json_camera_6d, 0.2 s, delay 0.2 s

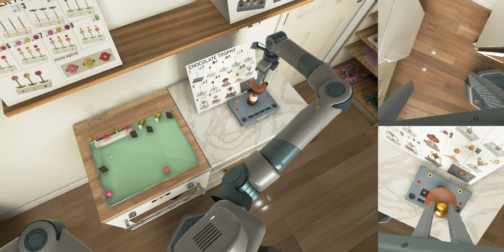R 369 -235 1200, 2 45 89, 70 -65 32, 29. L -645 664 785, 2 46 89, 52 -76 38, 128. Base. Camera 2063, -2 -46 -89
{"right": {"position": [0.369, -0.235, 1.200], "rotation": [-0.719, -0.615, 0.325, 0.695, -0.646, 0.316], "gripper": 0.029}, "left": {"position": [-0.645, 0.664, 0.785], "rotation": [-0.851, -0.460, 0.252, 0.524, -0.761, 0.382], "gripper": 0.128}, "base": [0.000, 0.000, 0.000]}

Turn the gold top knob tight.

{"right": {"position": [0.368, -0.235, 1.200], "rotation": [-0.720, -0.613, 0.325, 0.694, -0.647, 0.317], "gripper": 0.040}, "left": {"position": [-0.646, 0.664, 0.785], "rotation": [-0.851, -0.461, 0.251, 0.524, -0.762, 0.381], "gripper": 0.128}, "base": [0.000, 0.000, 0.000]}
